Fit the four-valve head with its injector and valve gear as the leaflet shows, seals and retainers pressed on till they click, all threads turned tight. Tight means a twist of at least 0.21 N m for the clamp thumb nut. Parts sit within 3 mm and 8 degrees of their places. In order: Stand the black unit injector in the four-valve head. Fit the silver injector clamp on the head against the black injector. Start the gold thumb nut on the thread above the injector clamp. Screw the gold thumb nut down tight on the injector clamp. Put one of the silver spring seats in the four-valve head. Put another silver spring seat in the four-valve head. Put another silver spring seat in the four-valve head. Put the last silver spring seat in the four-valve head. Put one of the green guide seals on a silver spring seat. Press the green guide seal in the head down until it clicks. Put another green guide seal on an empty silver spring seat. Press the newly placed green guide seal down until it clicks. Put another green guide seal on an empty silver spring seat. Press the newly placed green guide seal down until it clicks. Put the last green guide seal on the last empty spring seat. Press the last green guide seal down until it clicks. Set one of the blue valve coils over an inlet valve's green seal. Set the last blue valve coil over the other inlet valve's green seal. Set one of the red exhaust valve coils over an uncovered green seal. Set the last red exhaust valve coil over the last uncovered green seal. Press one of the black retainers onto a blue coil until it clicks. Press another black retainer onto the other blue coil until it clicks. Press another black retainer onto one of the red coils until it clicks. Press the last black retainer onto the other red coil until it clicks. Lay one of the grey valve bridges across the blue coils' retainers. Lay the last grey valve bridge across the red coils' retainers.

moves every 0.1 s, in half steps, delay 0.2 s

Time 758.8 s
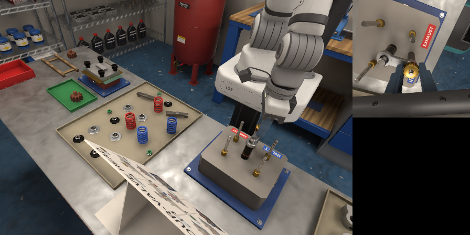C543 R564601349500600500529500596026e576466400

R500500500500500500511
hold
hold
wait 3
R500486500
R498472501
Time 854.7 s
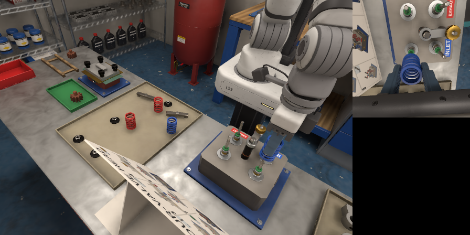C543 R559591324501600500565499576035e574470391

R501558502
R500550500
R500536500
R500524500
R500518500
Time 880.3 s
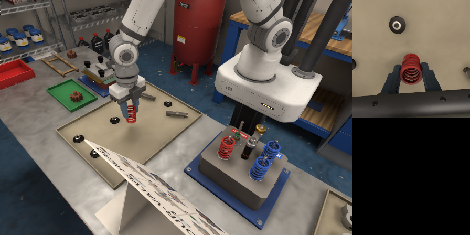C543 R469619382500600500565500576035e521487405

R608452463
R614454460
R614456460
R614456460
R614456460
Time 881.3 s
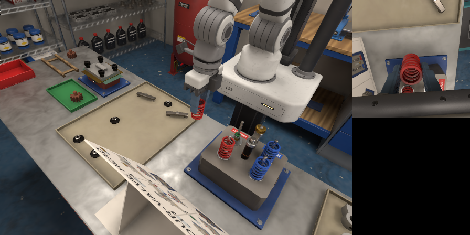C543 R527594363499600500565500576035e565465409

R602460463
R583472470
R560486478
R534502487
R515512493
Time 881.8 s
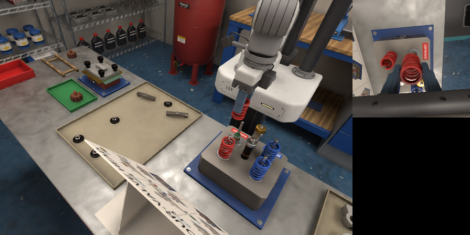C543 R551586355500600500565500576035e576462416

hold
R501504497
hold
hold
R500504500
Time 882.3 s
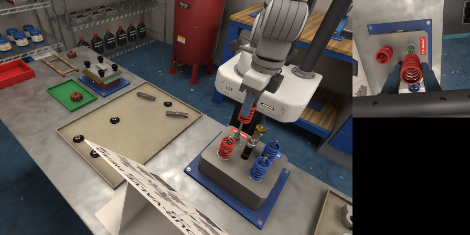C543 R553588354500600500565500576035e576463414

R500508500
R500518500
R500528500
R500544500
R501556502
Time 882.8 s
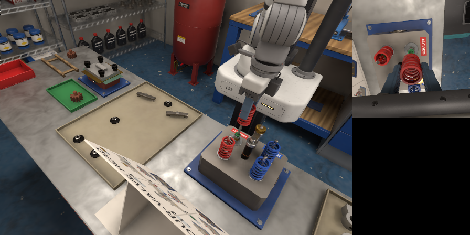C543 R553593354500600500565500576035e575463411

R501558502
R500550500
R500536500
R500524500
R500518500
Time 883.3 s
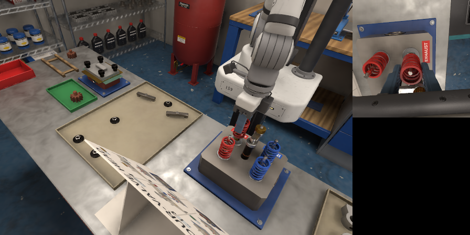C543 R553605354500600501565499576035e570467399

R500516500
R500516500
R500518500
R500520500
hold
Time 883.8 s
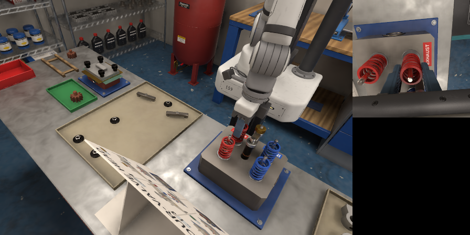C543 R553608354499600500565500576035e569468395

hold
R501500502498500501500
hold
hold
hold
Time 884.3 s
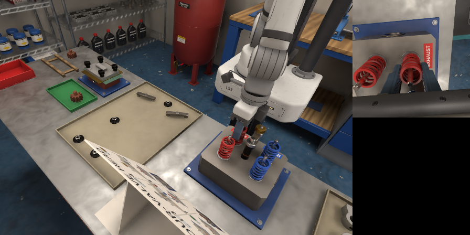C543 R553610354500600500565500576035e568469394

R500500500500500500511
hold
hold
hold
hold
hold
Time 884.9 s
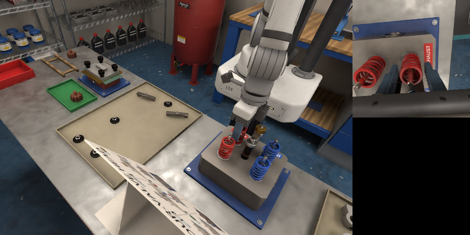C543 R553610354500600500565500576046e568469394

R500486500
R500470500
R500446500
R498428501500500500486
R485432507
R466454513
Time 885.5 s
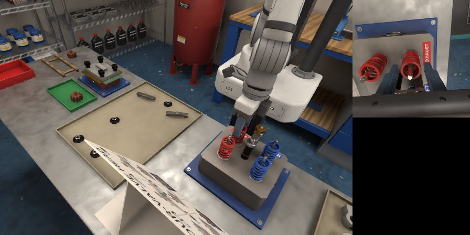C543 R553602354500600500565500576046e572465403

R434488523
R406516531
R388532539
R380536545
R376536546
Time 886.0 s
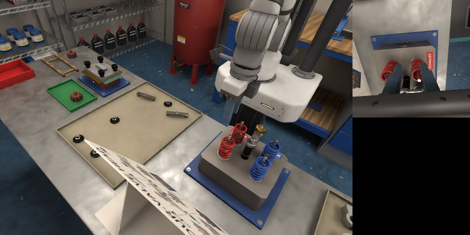C543 R537597359501600499565500576032e566465407

R375536545
R375538545
R376538546
R374538547
R374536545
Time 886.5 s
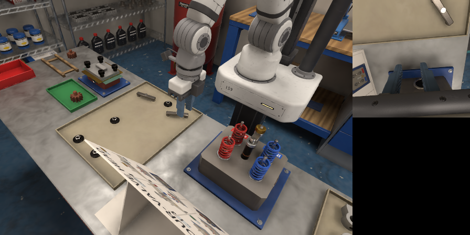C543 R505606371501600499565500576032e544473403

R375536545
R377538544
R378538546
R380536545
R394532538
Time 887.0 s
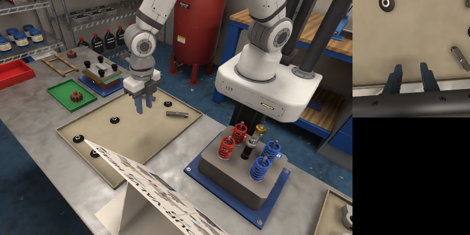C543 R472615382501600499565500576032e522485406

R413526530
R439518521
R462512513
R484506507
hold
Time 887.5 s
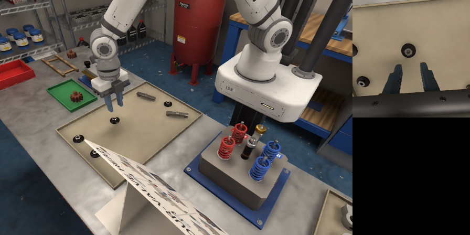C543 R450622390501600499565500576032e510496409

hold
hold
R499508498
R499518498
R501536497
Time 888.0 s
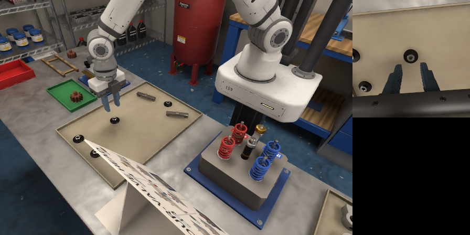C543 R448623391500600499565500576032e509497409

R502548499501500502500
R502552499
R500544500
R500532500
R500522500
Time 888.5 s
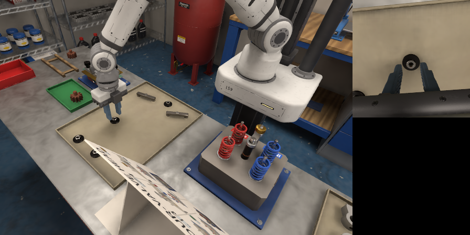C543 R449634390500600500565500576032e504503407

R500512500
hold
hold
R500500500
R500498500
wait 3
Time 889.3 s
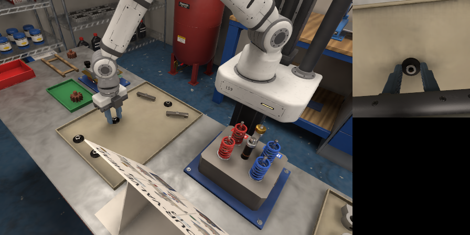C543 R449637390500600500565500576032e503505407

R501498502500500500468
hold
hold
hold
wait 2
R500494500
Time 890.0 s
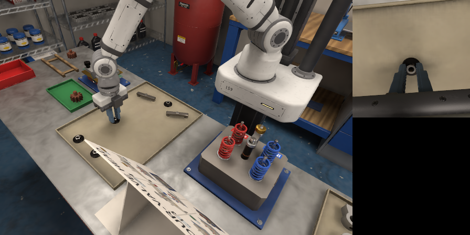C543 R449637390500600500565500576017e503505407

R500484500
R501466497
R505446496
R518438481
R540442458
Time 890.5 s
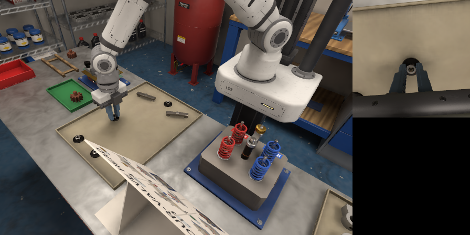C543 R449630390500600500565500576017e506501408

R560452434
R573462419
R582466413
R585468410
R585468412
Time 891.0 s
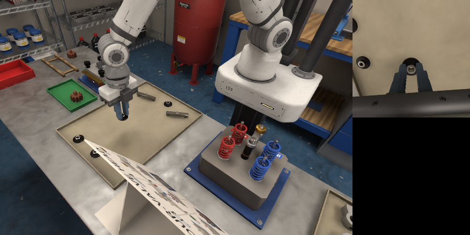C543 R465618373499600500565500576017e520490400

R587468415
R591468420
R597466422
R600468429499500498500
R605468436
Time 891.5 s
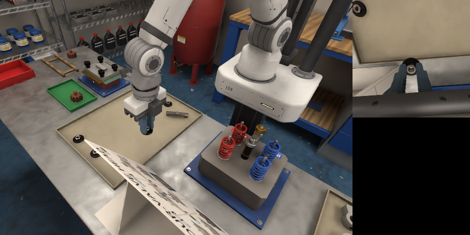C543 R489610351499600500565500576017e536482391

R608468443
R611468450
R614468456
R615470459
R619470462
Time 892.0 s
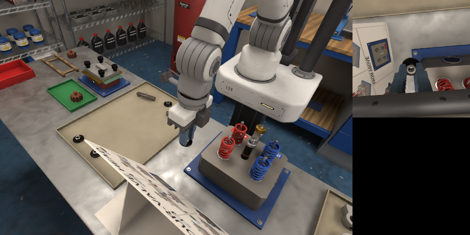C543 R518601337500600500565500576017e554475389

R619470462
R615470464
R610472466
R597480472
R575488477
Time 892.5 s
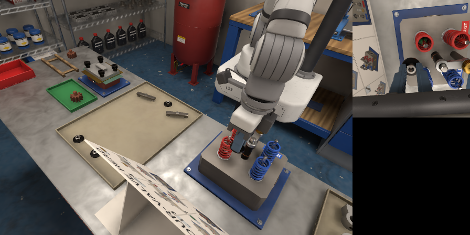C543 R548594328499600500565500576017e569470390

R547500483
R523512492
R507514497
hold
R500500500
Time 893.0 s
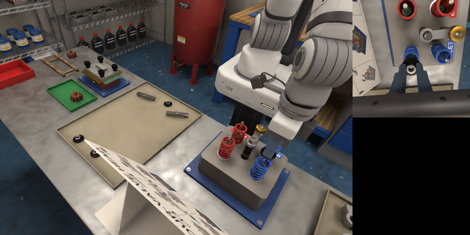C543 R560594324500600500565500576017e574471389

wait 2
R498500501
R496504502
R498510501
R500516500
R500520500
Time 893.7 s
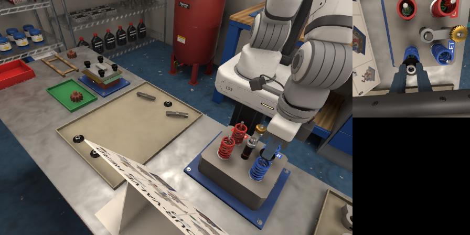C543 R559596324500600500565500576017e573471388

R500520500
R501512502499500498500
hold
hold
hold
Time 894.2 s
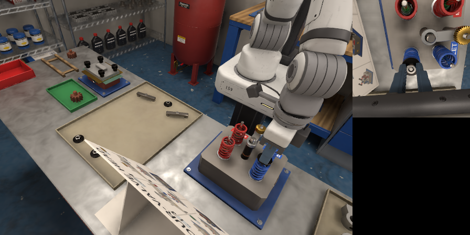C543 R560599324501600500565500576017e573472386

R500508500
R500518500
R500526500
R500526500
R500532500
R500540500
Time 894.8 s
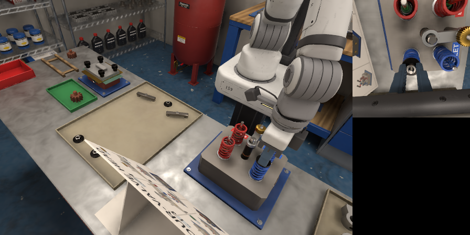C543 R560602324501600500565500576017e572473383

hold
hold
R501526502
R501516502
R501506502
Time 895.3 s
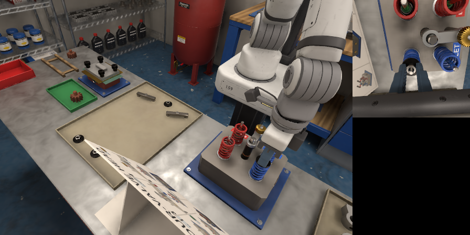C543 R559602324501600500565500576017e572474383

R501496502
R501494502
hold
hold
R500496500
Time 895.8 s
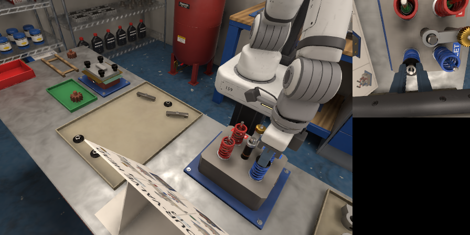C543 R559602324501600500565500576017e572473384

R500498500500500500512
hold
hold
hold
hold
hold
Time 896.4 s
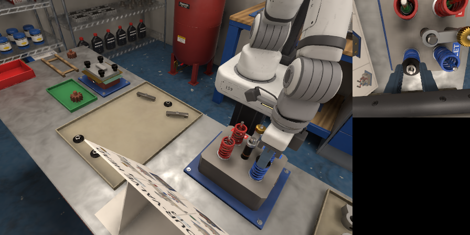C543 R559602324501600500565500576029e572473384

R501488502
R498476501500500500503
R493462503
R478458505
R448476512
R417504520
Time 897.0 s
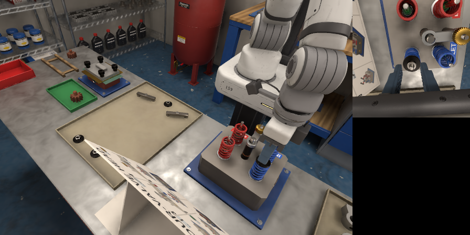C543 R558595325501600500565500576032e572471389

R391524527
R379530528
R373532530501500502500
R372534531
R372534531
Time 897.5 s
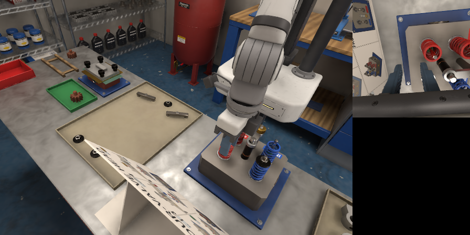C543 R530600331501600500565499576032e559474387

R372532531
R372532531
R373532530
R373532530
R372532531
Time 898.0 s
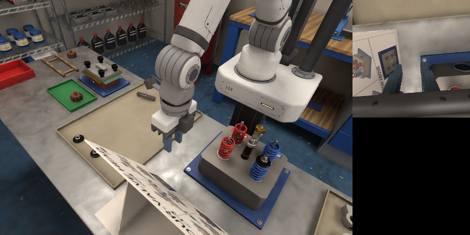C543 R496608339501600500565499576032e540483385

R372534531
R373534530
R375532529
R377530529
R391528527
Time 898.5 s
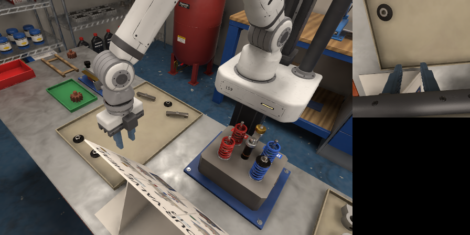C543 R463617346501600500565499576032e519497387

R413524521
R440516513
R464508507
R484504503
hold
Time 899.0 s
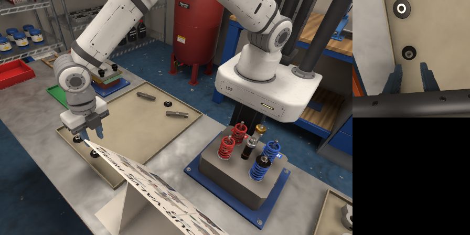C543 R442622351501600500565499576032e507510389

hold
R500498500
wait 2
R500508500
R500518500
R502536499
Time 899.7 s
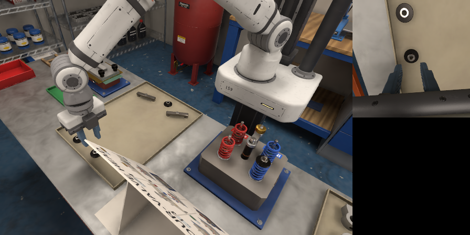C543 R442623351500600500565500576032e507511388

R503548501
R503552501
R500544500
R500532500
R500522500
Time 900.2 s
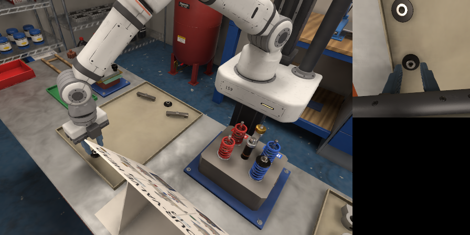C543 R442634351501600500565500576032e504517387

hold
hold
R500500500
hold
R500500500500500500468
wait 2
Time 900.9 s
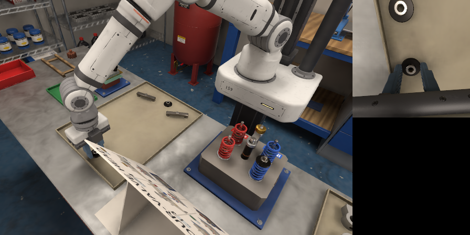C543 R442637351501600500565500576032e503519386

hold
hold
hold
R500498500
R500488500
R500474500
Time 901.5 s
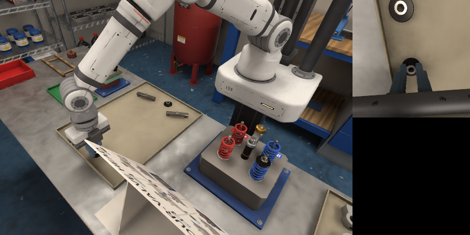C543 R442637351501600500565500576016e503519386

R504454500
R513436501
R540426495
R569426493
R594430489
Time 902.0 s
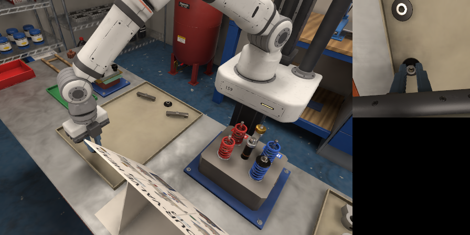C543 R444626351500600500565500576016e508509388

R606434488
R611438488
R611438488
R611438488
R611438488
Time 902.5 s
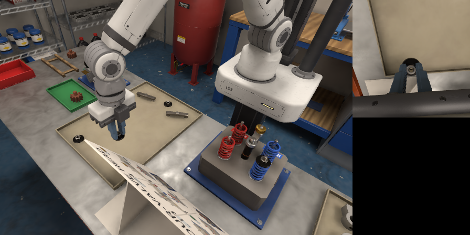C543 R469609348500600500565500576016e528488390

R614444486
R616450485
R619458486499500498500
R621464486
R625474486
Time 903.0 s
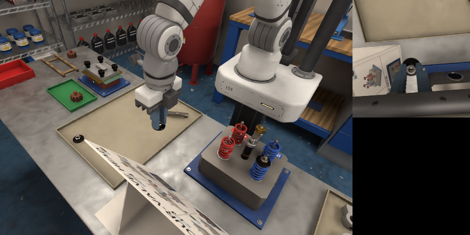C543 R499594345500600500565500576016e550473396

R627482485
R627492485
R627498485
R627502485
R626504483
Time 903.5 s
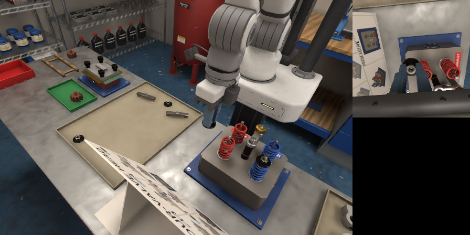C543 R532589342500600500565500576016e567467401

R624506484
R619506486
R597510487
R573514492
R541518493
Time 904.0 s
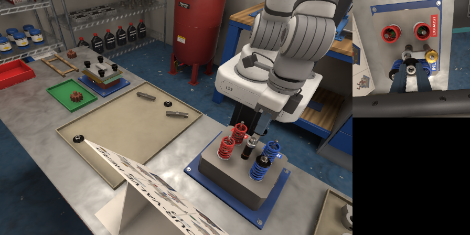C543 R564591339500600500565500576016e577465402

R518520496
R504512498499500498500
R502504499
R500500500
hold
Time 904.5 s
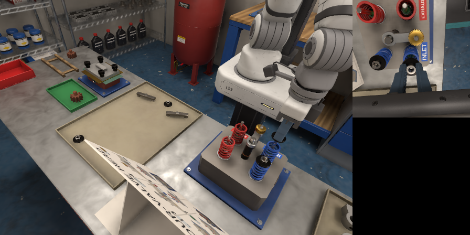C543 R571595338501600500565500576016e579466399

hold
R500502500
R500506500
R500512500
R500516500
R500520500
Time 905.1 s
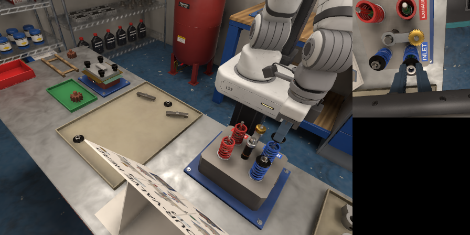C543 R571596338501600500565500576016e578467398

R500520500
R500512500
hold
hold
hold
